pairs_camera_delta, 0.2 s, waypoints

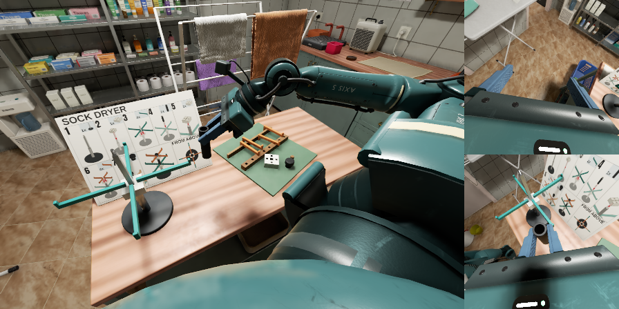R -64 -46 450, -76 49 43, -4 -69 73, 22. L -560 259 56, -62 15 77, 59 -55 59, 110. Base. Head -43 44. Camera 554, 0 -72 -69

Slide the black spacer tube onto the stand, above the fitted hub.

R: position x=-42 y=+1 z=-35 rotation rx=+0.0 ry=-4.9 rz=-4.3 grip=-8 | L: position x=+0 y=+0 z=+0 | base forward=+0 left=+0 turn_left=+0.0
